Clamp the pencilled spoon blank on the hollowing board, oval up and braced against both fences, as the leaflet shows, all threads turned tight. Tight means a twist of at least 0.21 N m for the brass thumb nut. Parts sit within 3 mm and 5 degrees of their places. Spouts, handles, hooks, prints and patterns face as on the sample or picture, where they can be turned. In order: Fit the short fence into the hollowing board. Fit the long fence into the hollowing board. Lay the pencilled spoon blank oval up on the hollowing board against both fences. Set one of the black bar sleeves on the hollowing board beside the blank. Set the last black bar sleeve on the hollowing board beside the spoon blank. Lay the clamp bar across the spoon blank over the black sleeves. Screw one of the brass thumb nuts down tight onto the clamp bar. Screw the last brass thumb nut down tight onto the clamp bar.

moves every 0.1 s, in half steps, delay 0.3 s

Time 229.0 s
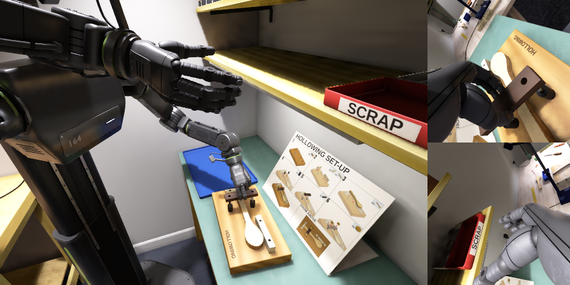C530 R499512329592516535529529409081t513490603i518589604m503590605r489590602l476588586e406481282 L512644407517598503483500598025t513480604i520442605m505442605r492466548l482466543e445591474

L498510501500500500500
L498512501
L498514501
L497514499
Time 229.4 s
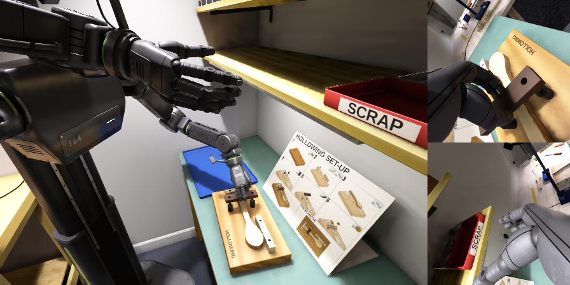C530 R499512329592516535529529409081t513490603i518589604m503590605r489590602l476588586e406481282 L512645407517599502484501599025t513480604i520442605m505442605r492466548l482466543e445591474

L497514499
L497514499
L498514501
L498514501
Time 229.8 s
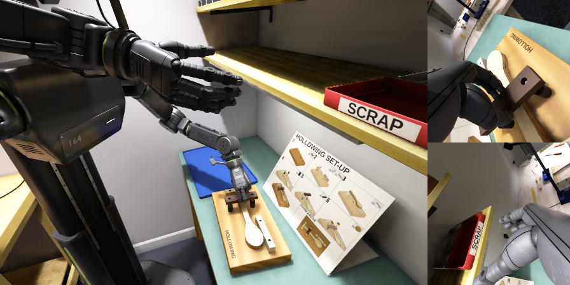C530 R499512329592516535529529409081t513490603i518589604m503590605r489590602l476588586e406481282 L512648407517599502483500599025t513480604i520442605m505442605r492466548l482466543e445592473

L498514501
L498514501
L498498501
hold
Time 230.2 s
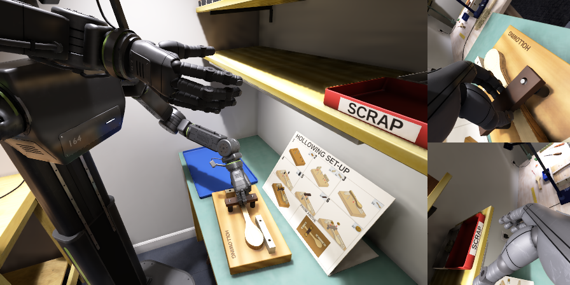C530 R499512329592516535529529409081t513490603i518589604m503590605r489590602l476588586e406481282 L512650407517599502483501599025t513480604i520442605m505442605r492466548l482466543e445592472

hold
Lt500483495m500507498r500499499l500499499
hold
hold
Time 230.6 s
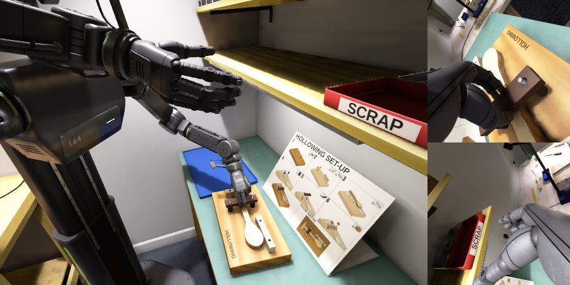C530 R499513329592516535529529409081t513490603i518589604m503590605r489590602l476588586e406481282 L512651407517599502483500599025t513480604i520442605m505442605r492466548l482466543e445593472

hold
L497496499
L497494499
L497492499
